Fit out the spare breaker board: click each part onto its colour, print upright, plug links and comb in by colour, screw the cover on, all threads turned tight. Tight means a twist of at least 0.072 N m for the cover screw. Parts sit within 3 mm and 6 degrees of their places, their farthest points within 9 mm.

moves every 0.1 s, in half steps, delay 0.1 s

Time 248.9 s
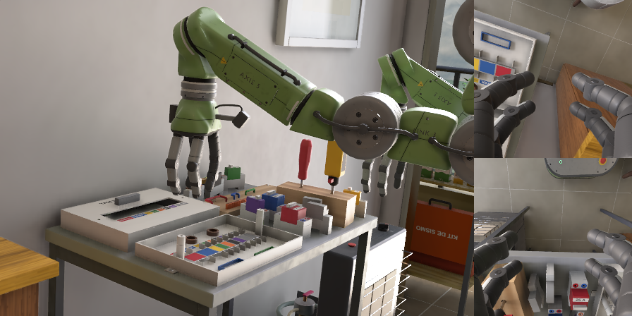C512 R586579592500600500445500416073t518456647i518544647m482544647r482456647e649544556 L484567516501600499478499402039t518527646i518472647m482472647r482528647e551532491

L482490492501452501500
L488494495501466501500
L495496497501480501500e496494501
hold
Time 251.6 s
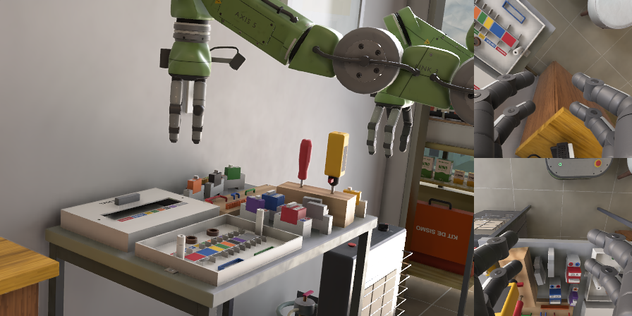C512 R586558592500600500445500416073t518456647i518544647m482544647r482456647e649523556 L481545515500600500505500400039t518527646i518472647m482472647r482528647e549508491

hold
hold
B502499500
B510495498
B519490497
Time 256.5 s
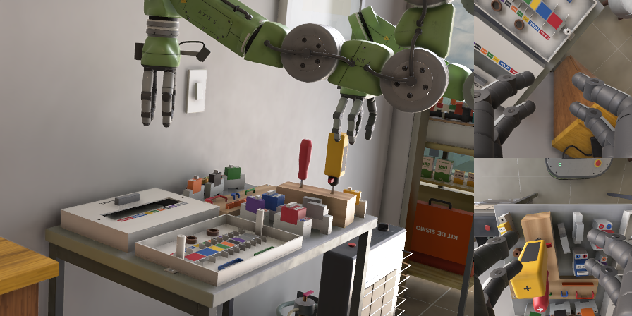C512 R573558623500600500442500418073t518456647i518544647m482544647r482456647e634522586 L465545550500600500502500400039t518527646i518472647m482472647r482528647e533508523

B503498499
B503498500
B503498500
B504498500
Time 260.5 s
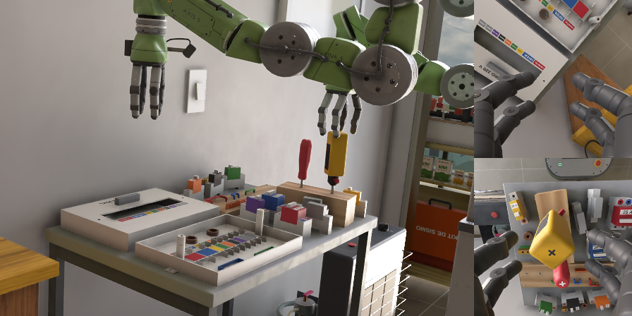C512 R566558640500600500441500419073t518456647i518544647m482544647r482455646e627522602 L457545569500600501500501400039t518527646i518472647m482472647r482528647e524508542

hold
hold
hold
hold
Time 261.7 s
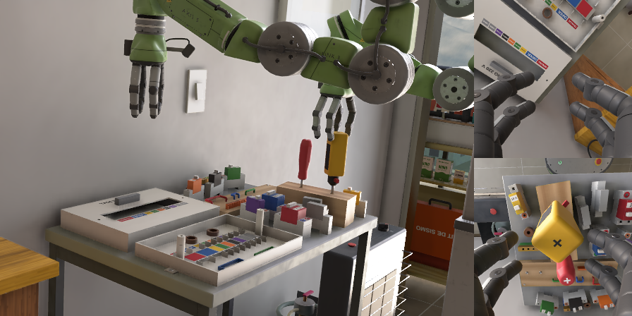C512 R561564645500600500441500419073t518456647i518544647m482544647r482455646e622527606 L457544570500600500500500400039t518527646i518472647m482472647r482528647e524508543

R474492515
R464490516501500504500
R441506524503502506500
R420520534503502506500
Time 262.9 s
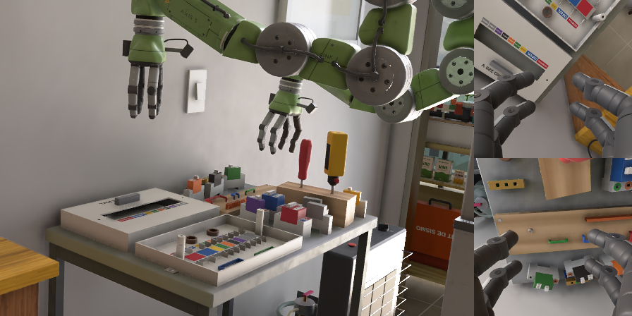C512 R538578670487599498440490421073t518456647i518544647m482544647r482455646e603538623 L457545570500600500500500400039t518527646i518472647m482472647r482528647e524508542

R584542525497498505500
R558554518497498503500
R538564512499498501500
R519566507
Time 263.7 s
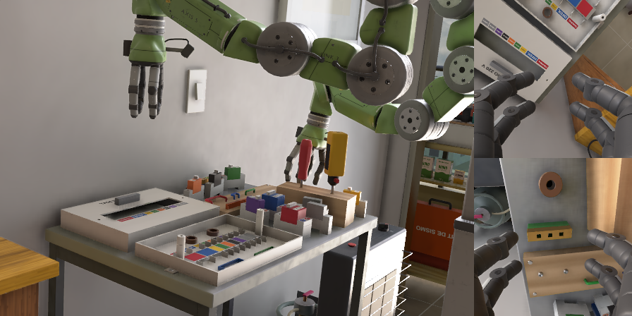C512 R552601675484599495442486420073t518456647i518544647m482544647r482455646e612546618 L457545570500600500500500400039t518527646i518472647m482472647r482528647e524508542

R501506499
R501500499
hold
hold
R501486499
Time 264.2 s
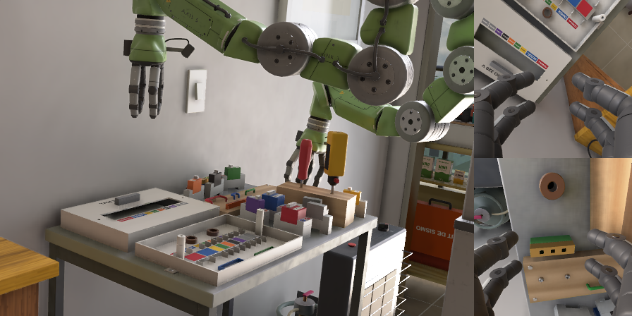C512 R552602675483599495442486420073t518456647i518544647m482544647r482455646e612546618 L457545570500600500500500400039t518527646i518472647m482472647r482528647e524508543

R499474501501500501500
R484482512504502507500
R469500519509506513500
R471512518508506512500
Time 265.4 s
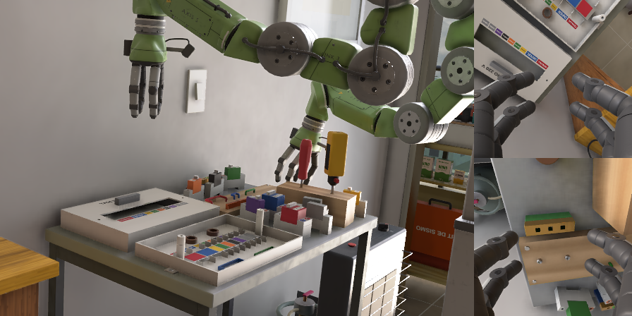C512 R546602679476597502440486421073t518456647i518544647m482544647r482455646e611547619 L457545570500600500500500400039t518527646i518472647m482472647r482528647e524508543

R501510499
R501522499
R500526500
R501524499
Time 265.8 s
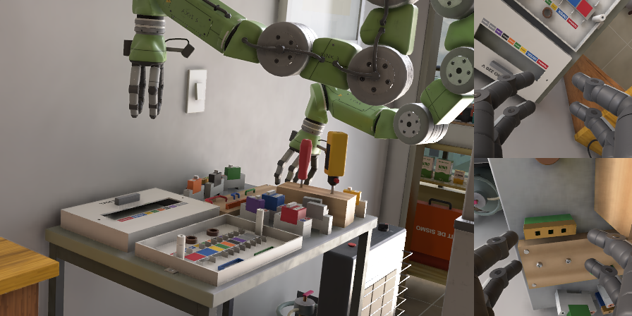C512 R546605679476597502440487421073t518456647i518544647m482544647r482455646e611548619 L457545570500600500500500400039t518527646i518472647m482472647r482528647e524508543

R501514499
hold
hold
hold
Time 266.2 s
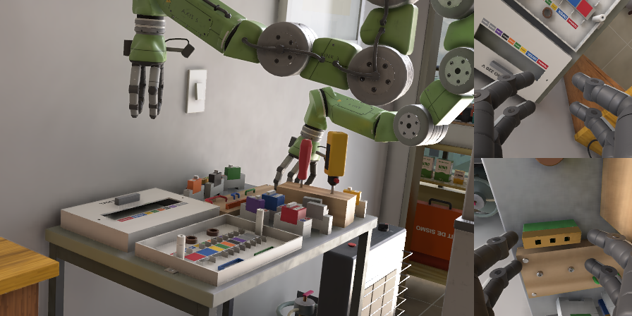C512 R546607679476597502440486421073t518456647i518544647m482544647r482455646e611548618 L457545570500600500500500400039t518527646i518472647m482472647r482528647e524508543

Rt500505500i500494500m500494500r500506500
Rt500511500i500489500m500489500r500511500
Rt500512500i500488500m500488500r500512500
Rt500501500i500498500m500498500r500502500
Rt500504499i500492499m500494499r500506499
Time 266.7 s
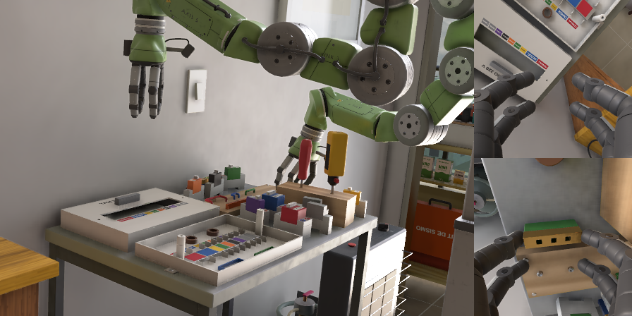C512 R546607679476597502440486421058t518464647i518538647m482534647r482465647e611548618 L457545570500600500500500400039t518527646i518472647m482472647r482528647e524508543

Rt500510498i500484497m500487498r500513498
Rt500515497i500478496m500481496r500519496
hold
Rt500519496i500476494m500487496r500513496
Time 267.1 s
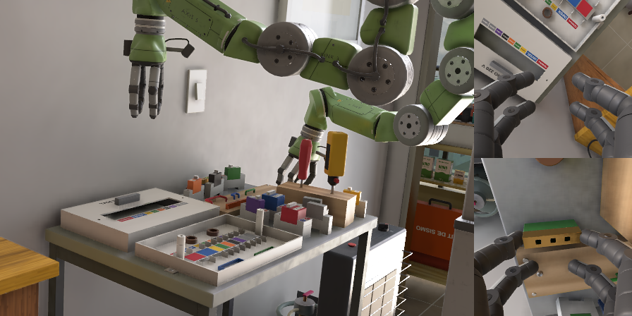C512 R546607679476597502440486421055t518464647i518535647m482519644r482480643e611548618 L457545570500600500500500400039t518527646i518472647m482472647r482528647e524508543

Rm500493498r500507498
hold
Rt500518496m500499500r500501500
Rt500516496i500478495m500502501r500498501
R501490499t500514497i500481496m500505502r500495502
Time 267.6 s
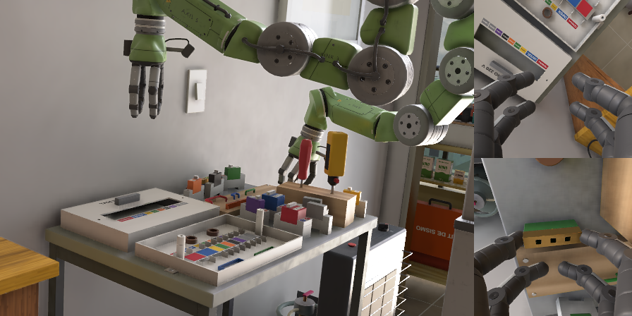C512 R546607679476597502440486421055t518465647i518535646m482513642r482487642e611548618 L457545570500600500500500400039t518527646i518472647m482472647r482528647e524508543

R501474499i500482497m500505502r500495502
R501456499t500513498m500505502r500495502
R501442499t500514497i500481496m500501500r500499500
R497434494500498500500t500515497i500478495m500498499r500502499
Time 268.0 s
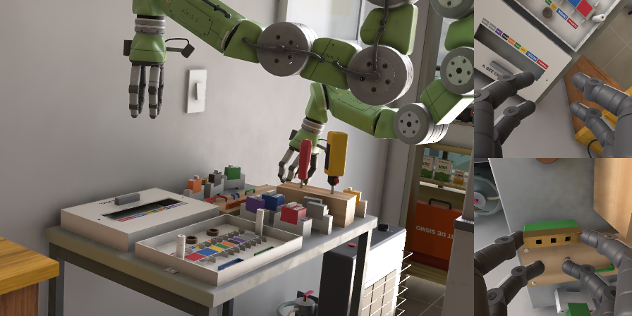C512 R546599679475597502440487421055t518465647i518536647m482518644r482482644e611547619 L457545570500600500500500400039t518527646i518472647m482472647r482528647e524508543

R488428487t500516497m500496499r500504499
R475428474i500477495
R460434458
R447446440i500478495m500501500r500499500
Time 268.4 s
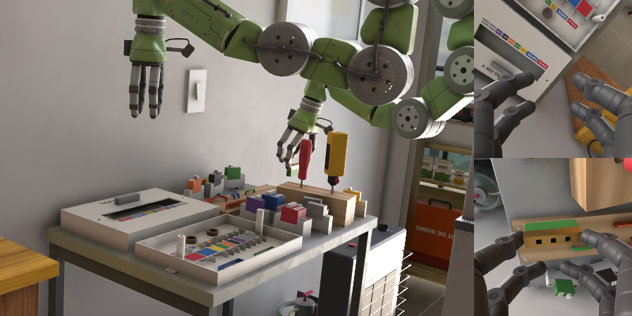C512 R540585674475597502440487421055t518465647i518536647m482515643r482485643e609544619 L457545570500600500500500400039t518527646i518472647m482472647r482528647e524508543

R441460424500500500500t500514497i500480496m500503501r500497501
R443474412t500513498i500482497m500505501r500495501
R450482402500500500500t500512498i500483497m500505501
R462488397500500500500i500482497m500502501
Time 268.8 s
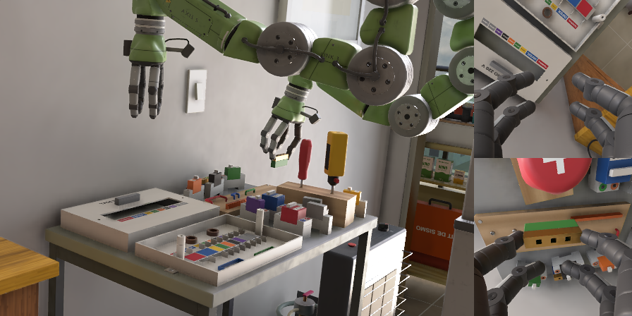C512 R528579655476597503440488421055t518465647i518536647m482518644r482482644e606543616 L457545570500600500500500400039t518527646i518472647m482472647r482528647e524508543

R474494392500500500500t500515497i500479496m500498500r500502500
R481500391t500517496i500476494m500494498r500506498
R485502390500498500500e507500478
R488504390e508498479
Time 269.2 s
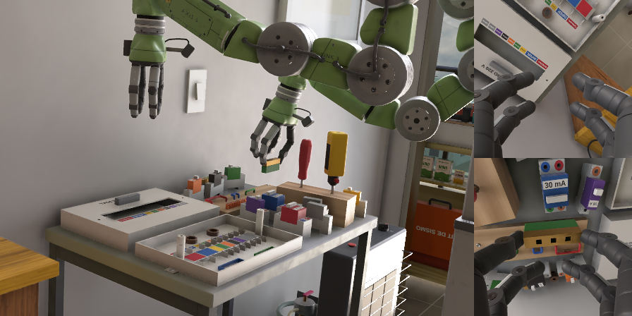C512 R523578632477597504440489421055t518465647i518536647m482515643r482485642e608544610 L457545570500600500500500400039t518527646i518472647m482472647r482528647e524508543

R488504390500500500500t500515497i500478495m500501500r500499500
R489506389t500514497i500480496m500503501r500496501
R489504389499500499500t500513498i500481497m500505502r500495502
R492502389i500482497
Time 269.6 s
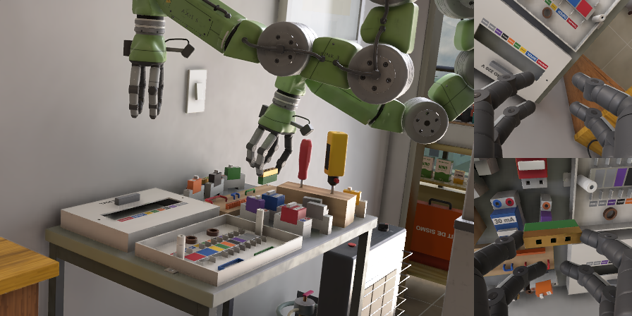C512 R520579608477597505440490421055t518465647i518536647m482516643r482483643e607544606 L457545570500600500500500400039t518527646i518472647m482472647r482528647e524508543

R495502389t500514497i500480496m500501500r500499501
R499502391499498501500r500501500
R503500390497498503500
R509508396m500499500
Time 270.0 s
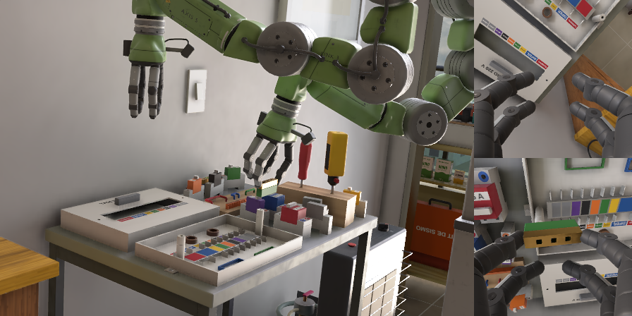C512 R519580584477597505440490421055t518465647i518536647m482517643r482482644e604544601 L457545570500600500500500400039t518527646i518472647m482472647r482528647e524508543

R511522404494498503500
R510540427
R508556458
R505564482
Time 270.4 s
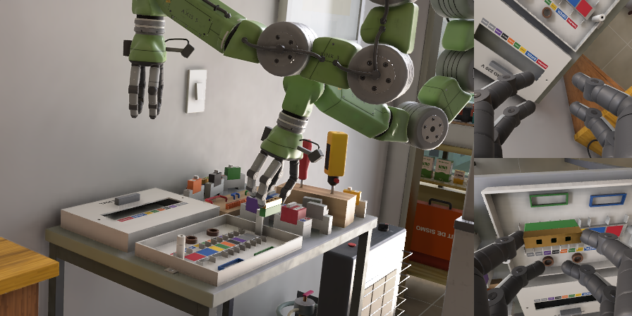C512 R521588568476597503441488420055t518465647i518536647m482517643r482483644e604547598 L457545570500600500500500400039t518527646i518472647m482472647r482528647e524508543

R502566496i500481496m500501500r500499500
R501558501
R503544503499500501500t500513497m500502500
R504526502m500501500
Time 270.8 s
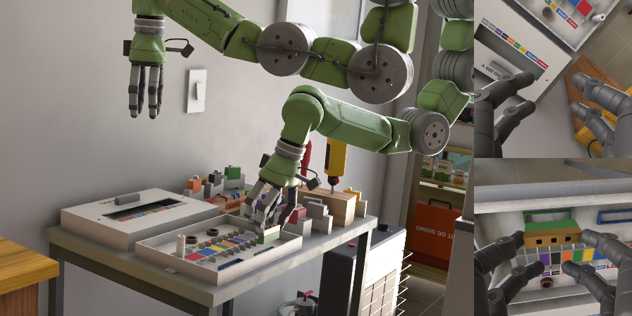C512 R521601568476597502441487420055t518465647i518536647m482518643r482482644e605550598 L457545570500600500500500400039t518527646i518472647m482472647r482528647e524508543

R504512502t500514497i500480496m500499500r500501500
Ri500479495r500502499
Rt500515497i500478495m500497499r500503499
R501498501r500502499
Rm500499500
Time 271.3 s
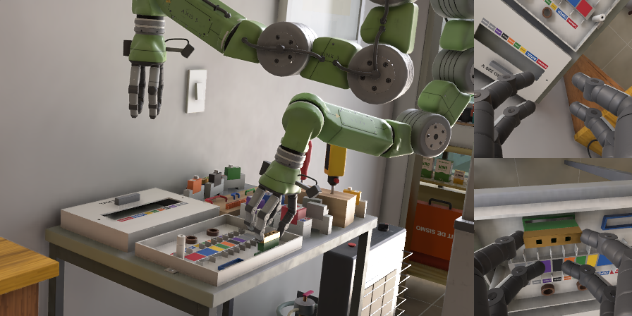C512 R521602568476597502441487420055t518465647i518536647m482516643r482484643e606550599 L457545570500600500500500400039t518527646i518472647m482472647r482528647e524508543

Rt500514497i500479495m500501500r500499500
hold
Ri500480496m500502501r500498501
hold
R503502500499500499500i500479495m500499500r500500501
R501504501
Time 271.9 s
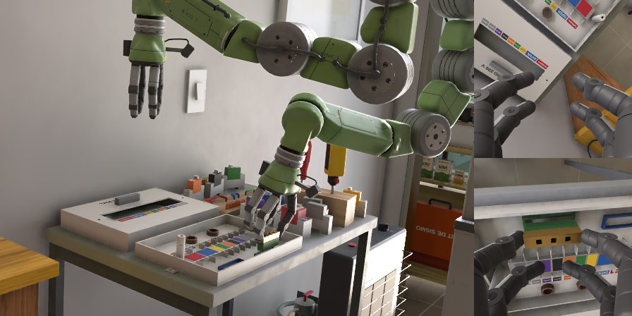C512 R521603568476597502441487421055t518465647i518536647m482518644r482483644e606550599 L457545570500600500500500400039t518527646i518472647m482472647r482528647e524508543

R501504501
R503504500
Ri500481496m500501500r500499499
R503502500t500513498m500502501r500498500
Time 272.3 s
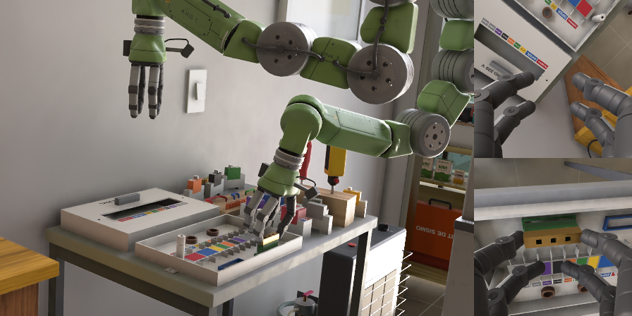C512 R521604568477597502441487421055t518465647i518536647m482516643r482483644e606550599 L457545570500600500500500400039t518527646i518472647m482472647r482528647e524508543

R503504500i500482497m500503501
R503506500i500481496m500501500
R503506500t500514497i500480496r500501500
Rm500498499
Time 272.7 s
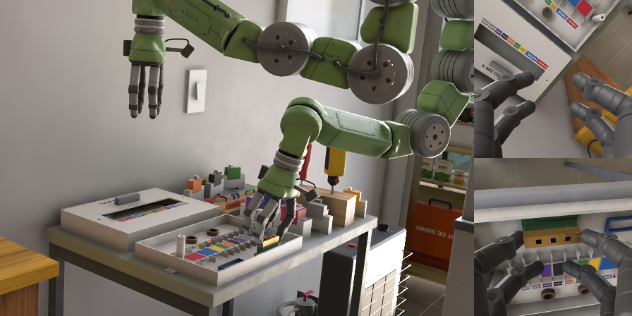C512 R521605568477597502441487421055t518465647i518536647m482518644r482482644e606550599 L457545570500600500500500400039t518527646i518472647m482472647r482528647e524508543

Rt500515497i500479496
Rr500501500
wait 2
R503504500t500522495i500470492m500491497r500510496
R503510500t500531490i500457484m500479490r500522489
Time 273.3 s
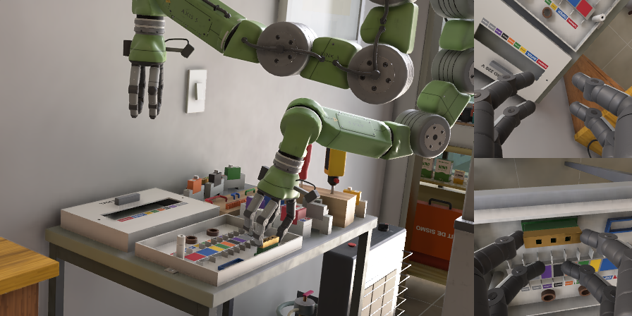C512 R521605568477597502441487421055t518465647i518536647m482516643r482483643e606550599 L457545570500600500500500400039t518527646i518472647m482472647r482528647e524508543

R503512500t500532489i500457483m500479490
R506512500t500533489i500456483m500485493r500514493
R506516500t500530491i500459486m500492498r500507498
R506520500t500528492i500461487m500495499r500505499
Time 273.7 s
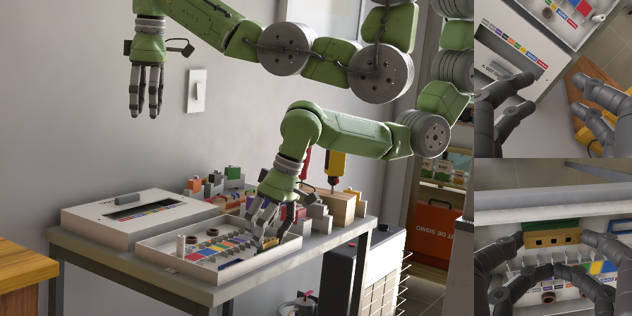C512 R521607568476597501441487421054t518466647i518536646m482506639r482494638e606550599 L457545570500600500500500400039t518527646i518472647m482472647r482528647e524508543

R508524500t500527493i500463489m500497499r500504500
R508528500t500525493i500465490m500498499r500502499
R508528500t501523494i500468491m500501500r500501500
Rt501522495i500469492m500502500r500498500
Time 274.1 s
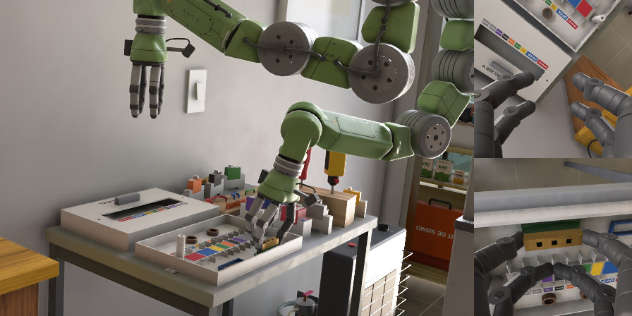C512 R521608568476597501441487421054t518466646i518536646m482506640r482494640e606551599 L457545570500600500500500400039t518527646i518472647m482472647r482528647e524508543

Rt501520496i500470493m500502501r500497501
Rr500498501
Rt500516497i500476495m500499500r500500501
R506512500t500506499i500492499m500499499r500501499
R503502500t500499500i500500501m500500499r500501499
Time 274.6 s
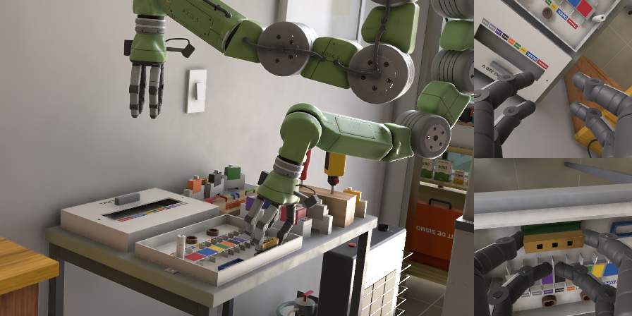C512 R521608568477597501441487420055t518466646i518537646m482508641r482492641e606551599 L457545570500600500500500400039t518527646i518472647m482472647r482528647e524508543

R501496499i500501500m500502500r500499499
R501494499t500498500i500501500m500503500r500498500
R501494499t500498500i500502500m500503501r500497501
Rt500495500i500505500m500509502r500491502
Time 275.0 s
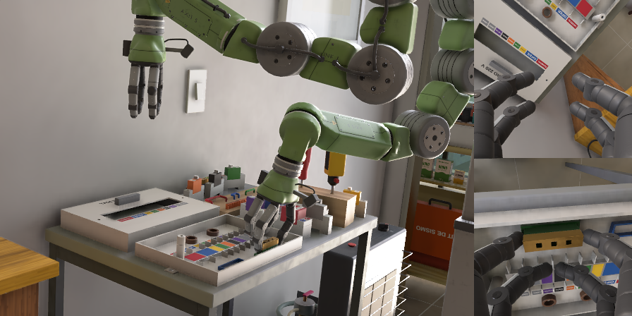C512 R521607568477597502441487421060t518462646i518539647m482510640r482491640e606551599 L456545570500600500500500400039t518527646i518472647m482472647r482528647e524508543

R503496500500500500500t501489500i500510500m500524505r500476505
Rt501488500i500510500m500530505r500470505
Rt500494500i500506500m500525504r500474504
R500500500t500501500i500501500m500515502r500484502
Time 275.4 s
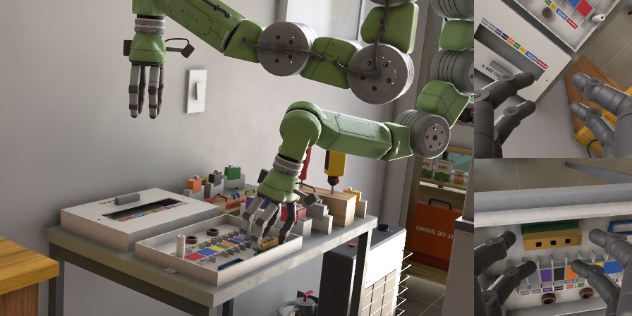C512 R521607568477597502441487420081t519451646i518548647m482537646r482464646e606551599 L457545570500600500500500400039t518527646i518472647m482472647r482528647e524508543

Rt500504500i500498500m500507501
Ri500496500m500504500r500496500
hold
Rt500501500
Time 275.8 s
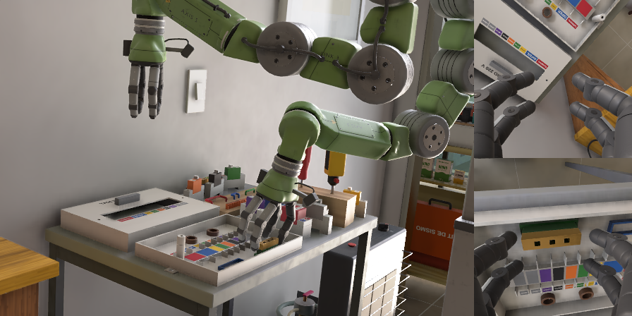C512 R521607568477597502441487421074t518455646i518545647m482544647r482456647e605550599 L457545570500600500500500400039t518527646i518472647m482472647r482528647e524508543

hold
hold
R503482500t500506500i500495500m500494500r500506500
R503462500t500511500i500489500m500489500r500511500
R503444503t500512500i500488500m500488500r500512500
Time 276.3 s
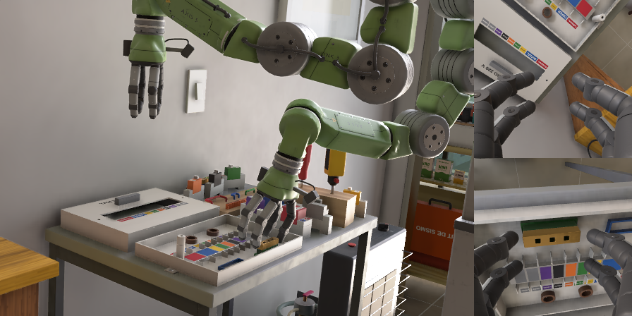C512 R521603568477597501441487421065t518460647i518541647m482540647r482460647e605550599 L457545570500600500500500400039t518527646i518472647m482472647r482528647e524508543

R501436510t500512500i500488500m500488500r500512500
R496434525503500497500t500502499i500496499m500496499r500504499
R489438545506502497500t500511497i500483496m500483496r500517496
R481452568507502496500t500504500i500496500m500496500r500503500
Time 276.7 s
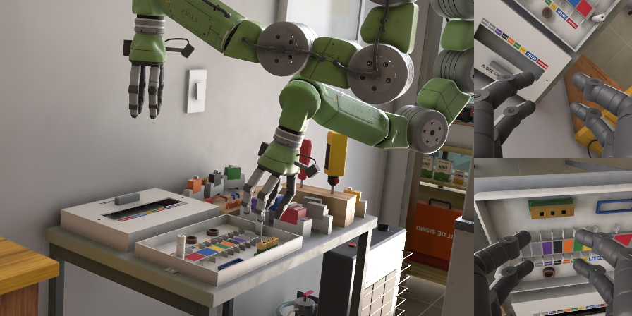C512 R519590573478597503440489420043t518470646i518529646m482529646r482471646e603547599 L457545570500600500500500400039t518527646i518472647m482472647r482528647e524508543

R478468589510502494500t500506500i500491499m500491499r500508499
R479482602512504492500t500515496i500480493m500480494r500520494
R484488608510506491500t500499501i500502501m500503501r500498501
R489490611509508489500m500507502
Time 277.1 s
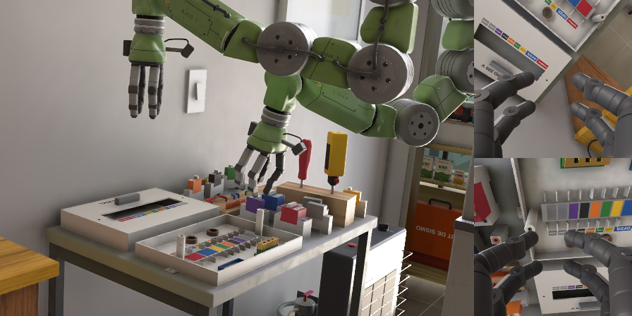C512 R515585594483598510438498422014t518483644i518513642m482513643r482487643e598544602 L457545570500600500500500400039t518527646i518472647m482472647r482528647e524508543

R498488612509510489500
R511484611508512488500
R521484610506514486500
R531482609502518485500
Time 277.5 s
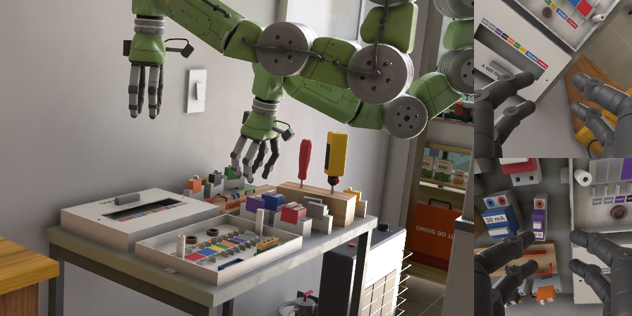C512 R516582618493599516432507427036t518474647i518526647m482526646r482474646e595541607 L457545570500600500500500400039t518527646i518472647m482472647r482528647e524508542

R535480608501520483500
R539480607501520483500
R539480604499518484500
R539478604498518483500
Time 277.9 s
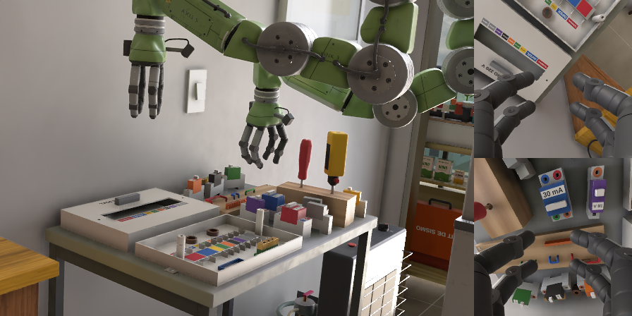C512 R524578641507599515424515437036t518474647i518526647m482526646r482474646e592536613 L457545570500600500500500400039t518527646i518472647m482472647r482528647e524508542

R541478606498520483500
R544482606498522486500
R548488602496522487500
R561500590495526491500
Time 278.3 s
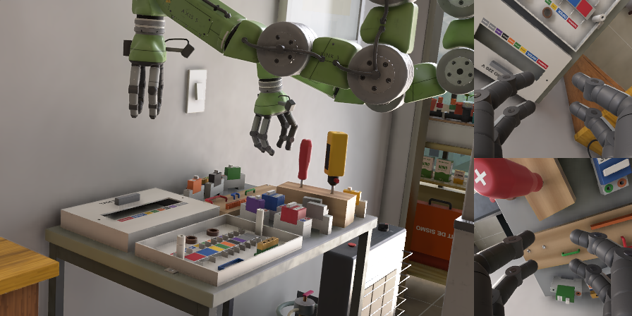C512 R533575663520598509417522449036t518474647i518526647m482526646r482474646e588529623 L457545570500600500500500400039t518527646i518472647m482472647r482528647e524508542

R575518572494530500500
R587542540495532510500
R592560509498532518500
R587570487499528523500
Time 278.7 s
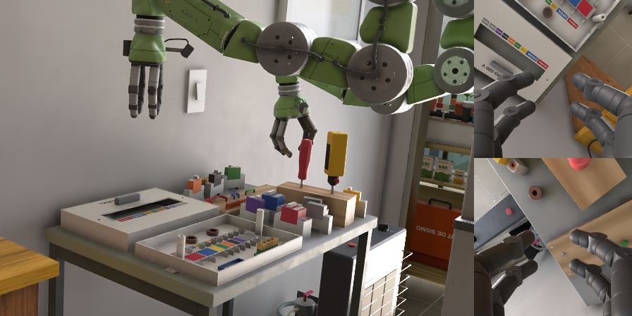C512 R550583673515599501406515469036t518474647i518526647m482526646r482474646e599536624 L457545570500600500500500400039t518527646i518472647m482472647r482528647e524508542

R575572476500524521500
R559572476502520517500
R542570481502514514500
R523556490502508509500
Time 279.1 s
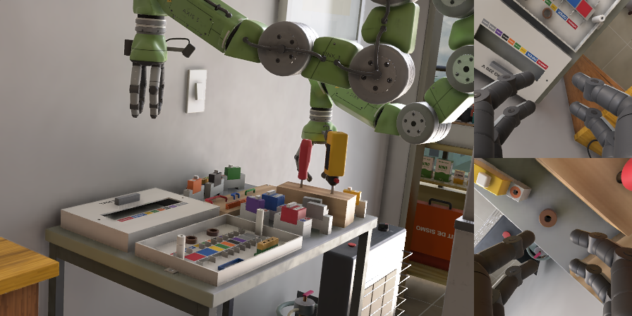C512 R563598669501600500401501483036t518474647i518526647m482526646r482474646e614548614 L457545570500600500500500400039t518527646i518472647m482472647r482528647e524508542

R510540496
R504520499500502500500
R504506499
hold
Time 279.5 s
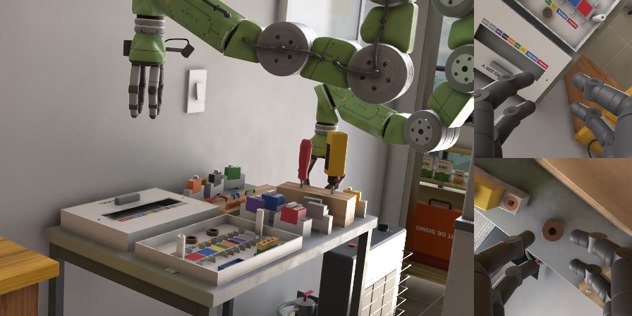C512 R564604668500600500401500485036t518474647i518526647m482526646r482474646e616550612 L457545570500600500500500400039t518527646i518472647m482472647r482528647e524508543

hold
hold
hold
R500512500
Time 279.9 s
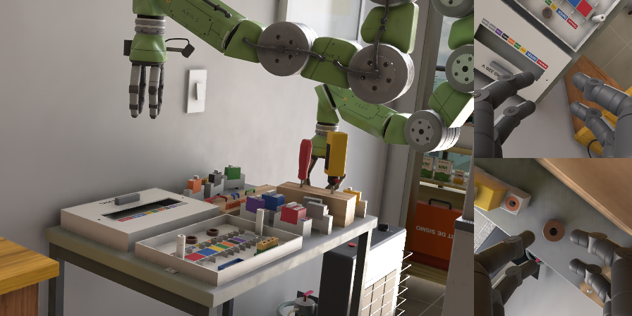C512 R564604668500600500401500485036t518474647i518526647m482526646r482474646e616550612 L457545570500600500500500400039t518527646i518472647m482472647r482528647e524508543

R499522499
R499524499
R501522499
hold
